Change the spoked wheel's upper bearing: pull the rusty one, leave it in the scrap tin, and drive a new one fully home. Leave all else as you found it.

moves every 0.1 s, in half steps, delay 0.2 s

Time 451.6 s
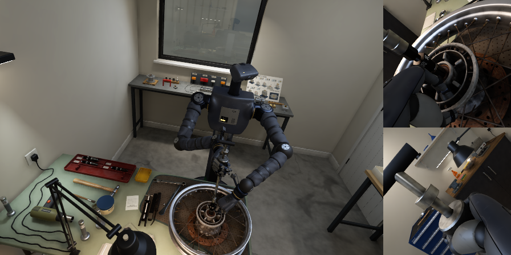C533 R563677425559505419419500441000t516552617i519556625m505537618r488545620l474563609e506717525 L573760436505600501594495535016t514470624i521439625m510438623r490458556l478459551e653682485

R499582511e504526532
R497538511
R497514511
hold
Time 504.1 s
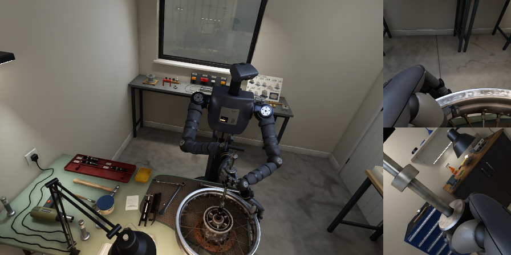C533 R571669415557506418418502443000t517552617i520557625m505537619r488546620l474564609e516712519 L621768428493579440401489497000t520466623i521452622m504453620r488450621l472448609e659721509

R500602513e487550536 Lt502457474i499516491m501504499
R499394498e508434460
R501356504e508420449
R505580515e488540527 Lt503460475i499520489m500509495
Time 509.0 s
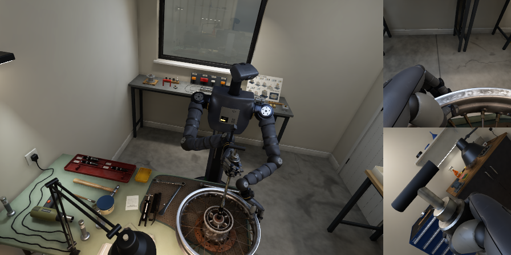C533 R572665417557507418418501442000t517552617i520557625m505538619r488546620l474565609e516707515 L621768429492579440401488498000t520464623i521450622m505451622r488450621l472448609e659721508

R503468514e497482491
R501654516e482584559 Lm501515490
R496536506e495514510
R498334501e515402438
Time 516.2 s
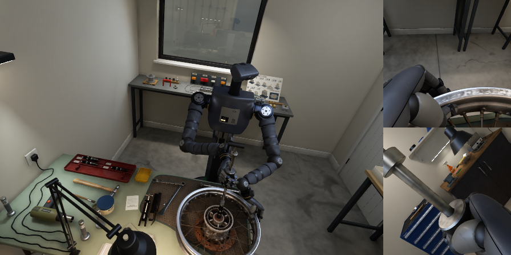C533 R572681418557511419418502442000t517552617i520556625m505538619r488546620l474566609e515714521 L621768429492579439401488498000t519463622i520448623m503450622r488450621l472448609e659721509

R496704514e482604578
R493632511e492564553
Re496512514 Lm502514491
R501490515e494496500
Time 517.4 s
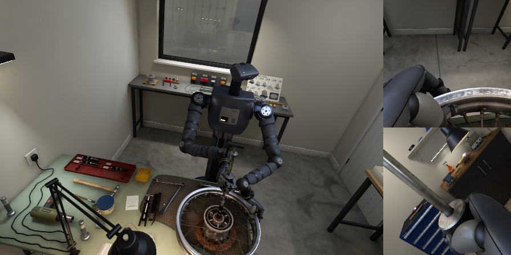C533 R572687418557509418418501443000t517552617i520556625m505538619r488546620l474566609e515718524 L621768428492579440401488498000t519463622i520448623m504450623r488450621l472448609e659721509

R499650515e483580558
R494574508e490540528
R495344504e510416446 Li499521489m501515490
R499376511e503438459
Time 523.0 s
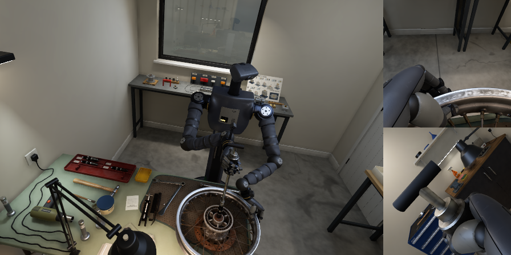C533 R572661418557509418418501443000t517552617i520556625m505538619r488546620l475566609e516705514 L621768428492579440401488498000t520463623i521449623m504450622r488450621l472448609e659721509

R498346507e508422447
R504568520e487538532
R498638513e484574554
R492438503e503468478
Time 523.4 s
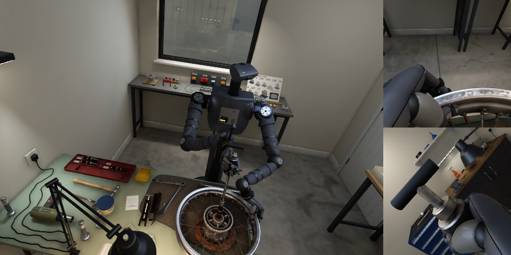C533 R572660418557509418418501443000t517552617i520556625m505538619r488546620l474566609e516705514 L621768428492579440401488498000t520464623i521449623m504450622r488450621l472448609e659721509

R496328506e511412439
R504510518e492510509
R501652515e483582558
R492492503e499498498
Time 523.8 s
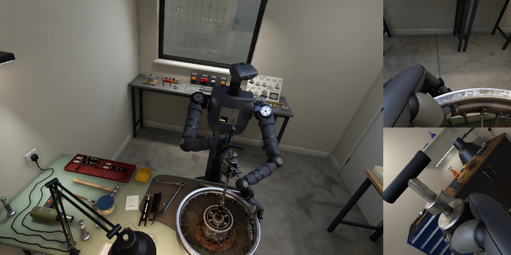C533 R571660418557509418418501443000t517552617i520556625m505538619r488546620l474566609e516705514 L621768428492579440401488498000t520463623i521449623m504450622r488450621l472448609e660721509

R494322502e513406437
R503460516e497484491
R502654518e483584563
R494536506e492520515
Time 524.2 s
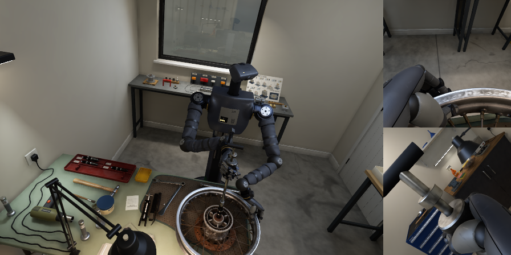C533 R571661417557509418418501443000t517552617i520556625m505538619r488546620l474566609e516705514 L621768428492579440401488498000t520463623i521449623m504450622r488450621l472448609e660721509

R494326502e513406437
R500416513e501460472
R502644520e483578558
R494574508e490540528
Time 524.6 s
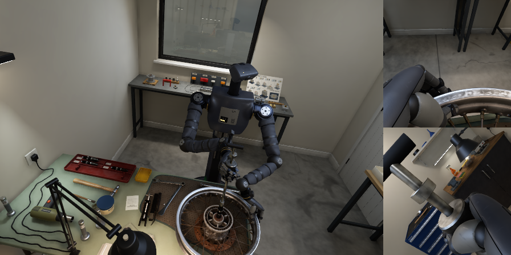C533 R571662417557509418418501443000t517552617i520556625m505538619r488546620l474566609e516705515 L621768428492579439401488498000t520463623i521449623m504450622r488450621l472448609e660721509

R492346503e511416444
R499376511e505440458
R504616520e487564549
R497608509e487558542
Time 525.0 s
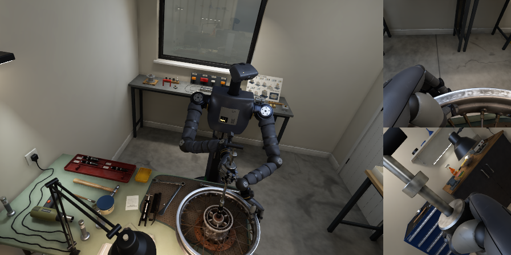C533 R571664417557509418418502443000t516552617i520556625m505538619r488546620l474566609e516707515 L621768428492579439401489498000t520463623i521449623m504450622r488450621l472448609e660721509

R492384503e507438458
R496346508e510424446
R504568520e489538529
R497666511e482588565
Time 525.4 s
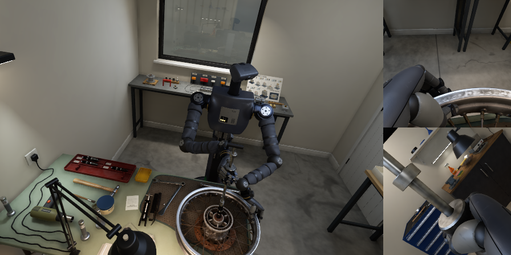C533 R571667417557509418418502443000t516552617i520556625m505538619r488546620l474566609e516708516 L621768428492579439401489498000t520463623i521449623m504450622r488450621l472448609e660721509

R492526507e496516512
R496384506e505444458
R504368513e506434454 Lt501466482i498519490
R502404512e504450467
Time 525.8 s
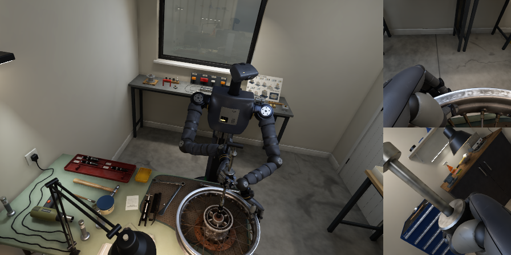C533 R571679418557509419418501443000t517552617i520556625m505538619r488546620l474567609e515714521 L621768428492579439401488498000t520463623i521449623m504450622r488450621l472448609e660721509

R496428506e501460477 Lt502464480i498520489m502516488
R496450506e503472484
R499464511e501484491
R501464515e500486494
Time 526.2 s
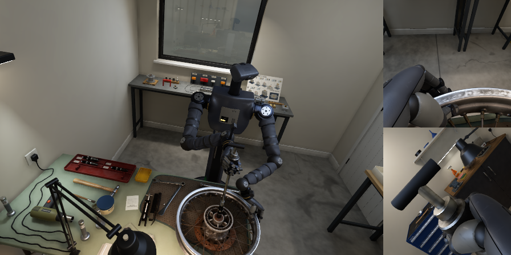C533 R572660418557510419418501442000t516552617i520556625m505538619r488546620l474567609e516704513 L621768429492579439401488498000t520464623i521449623m504450622r488450621l472448609e659721509

R499464515e497482492
Re497482492
hold
hold
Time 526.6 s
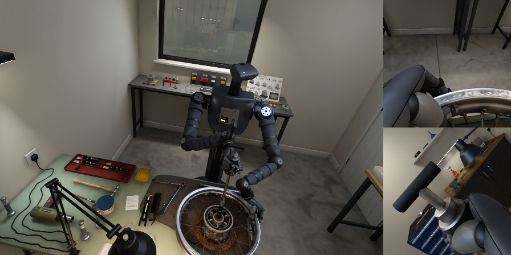C533 R571659417557508418418502443000t516552617i520556625m505537619r488546620l474567609e517704514 L621768428492579440401488498000t520463623i521449623m504450622r488450621l472448609e660721509

R502538518e489522516
R501606521e482560542
R497654516e482574554
R497616509e489552544
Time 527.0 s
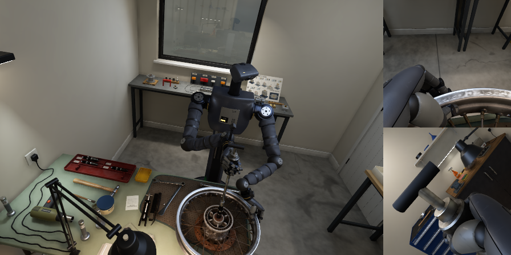C533 R572661418557505418418501443000t516552617i520556625m505537619r488546620l474566609e516706515 L621768428492579440401488498000t520464623i521449623m504450622r488450621l472448609e660721509

R497450503e499470479
R499286503e513384418
R503316514e511398433
R501454515e499470484
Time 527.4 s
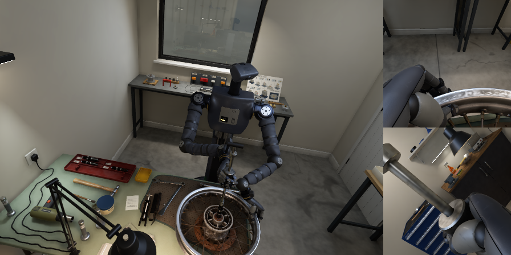C533 R571676418557507418418501443000t516552617i520556625m505537619r488546620l474566609e515713520 L621768428492579439401488498000t520464623i521449623m504450622r488450621l472448609e659721509

R497466518e496484493
Re495480491
hold
R501468515
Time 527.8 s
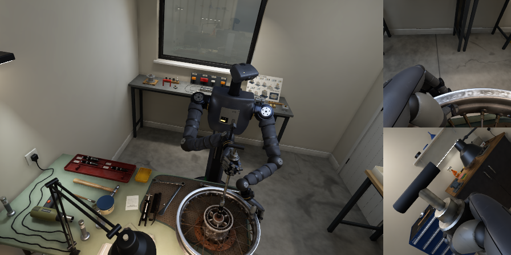C533 R571659417557506418418503443000t516552617i520556625m505537619r488546620l474566609e517704514 L621768428492579440401488498000t520463623i521449623m504450622r488450621l472448609e660721509

R499476515
R498532520e487516513
R498600520e481552538
R496650514e482570552
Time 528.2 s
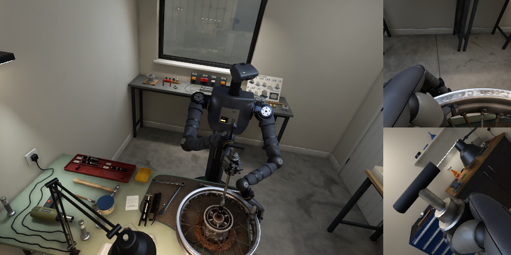C533 R572659418557506418418502443000t516552617i520556625m505537619r488546620l474566609e517705514 L621768428492579440401488498000t520464623i521449623m504450622r488450621l472448609e660721509

R497630509e488558546
R497470503e499480484
R497294503e513388420
R500306513e512392429
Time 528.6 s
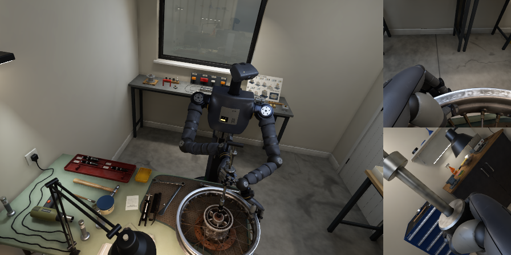C533 R572682419558507419418501442000t516552617i520556625m505537619r488546620l475566609e515717523 L621768428492579439401488498000t520464623i521449623m504450622r488450621l472448609e659721509

R501444515e499462479
R496506508e494498500
Re494500502
hold
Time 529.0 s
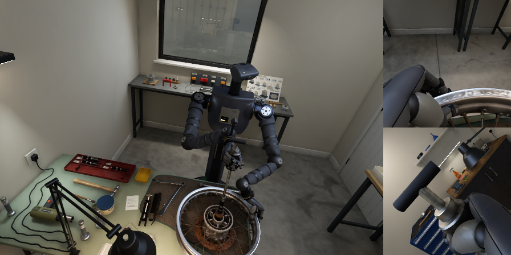C533 R572654419557508418418502443000t516552617i520556625m505537619r488545620l474565609e517702512 L621768429492579439401488498000t520464623i521449623m504450622r488450621l472448609e659721509

hold
Lt501468485i498518492m501514491
Lt500486495i499508497m501506496
Lt500501500i500499500m500499500
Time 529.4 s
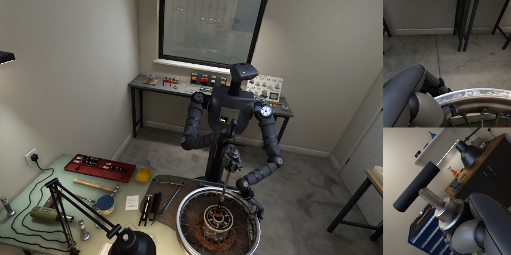C533 R572656419557509419418502443000t516552617i520556625m505537619r488545620l474565609e517702513 L621768428492579440401488498000t520464623i521449623m504450622r488450621l472448609e659721509

R501490508 Lt500502500i500499500m500498500r500498500l500498500
Lt500503499i500498499m499498499r500496500l500496500
Lt501503499i500498499m499497499r500495500l500495500
Lt499510500i500489500m499487501r500486500l500485500
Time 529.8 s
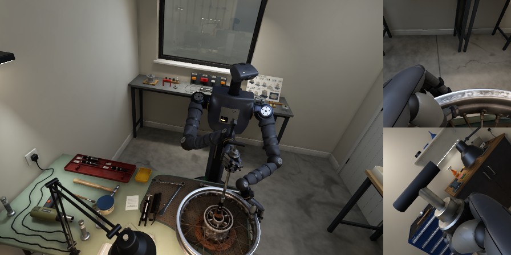C533 R572656419557509418418502443000t516552617i520556625m505537619r488545620l474565609e517702513 L621768428493579439401489497004t519466623i521445624m504448623r488449621l472448609e659721508

Lt497517502i500477501m500481503r500476500l499481500
Lt496517502i500473501m500477503l500477500
Lt497512501i500485501m501484502
Lr500493500l501491499
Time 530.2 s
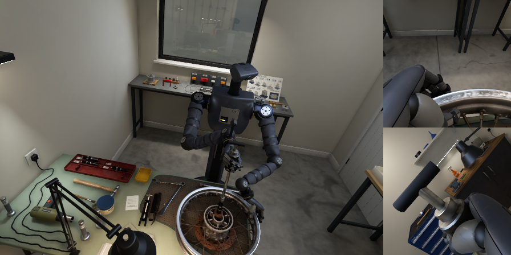C533 R571656419557508418418502443000t516552617i520556625m505537619r488545620l474565609e517702513 L621767428493579439401490497025t519475623i521434624m503436624r488435621l472434610e659721508

Lt499502500i500502500
Lm500499500
Lm500499500l500499500
hold
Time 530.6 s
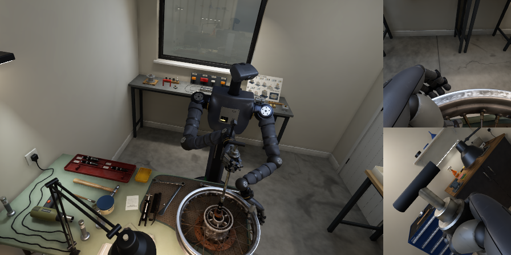C533 R572656419557509418418502443000t516552617i520556625m505537619r488545620l474565609e517703513 L621768428494579440401490497052t516487624i521419625m504421625r488420621l472418609e659721508

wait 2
L501492508
L502486512e503506508
L502476520e505512515
L501466529e511510515
L500456532498504501500
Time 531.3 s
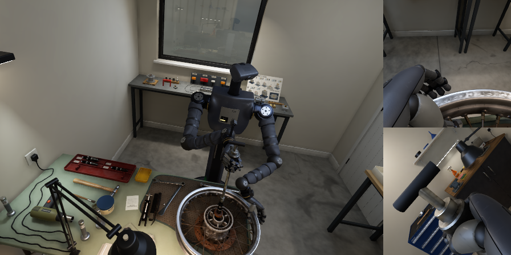C533 R571656419557508418418502443000t516552617i520556625m505537619r488545620l474565609e517702513 L621767429494579440401490497052t515487624i521420625m504420625r488420621l472417609e659721509

L496454531496512501500
L487454523491524503500
L475458515487536506500
L466462507484550509500e558482515
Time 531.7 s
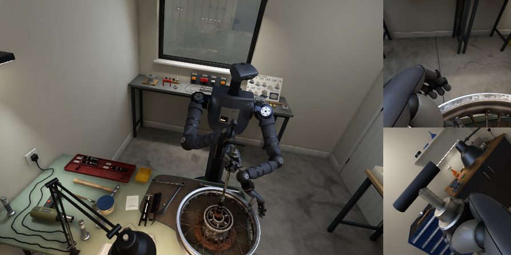C533 R571656419557508418418502443000t516552617i520556625m505537619r488545620l474565609e517702513 L621758435491579439401489501052t515487624i521420625m504420625r488420621l472417609e664723512

L460464499480560511500e566474516
L456466495478564511500e566470516
L454466494479566513500e562468515
R500492506 L453466492479566513500e554466511
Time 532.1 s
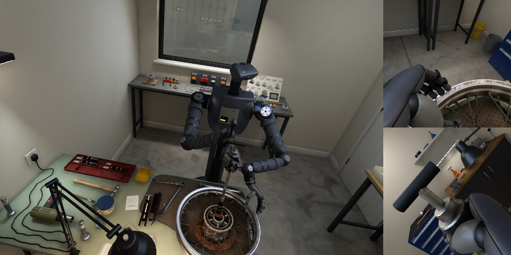C533 R571656419557508418418502443000t516552617i520556625m505537619r488545620l474565609e517702513 L612750436464570439409486538052t515487624i521420625m504420625r488420621l472417609e676719515

L453464490479566513500e546464506
L452464489478568511500e537462498
L452466489478566511500e525458487
L458468489481560513500e513458477
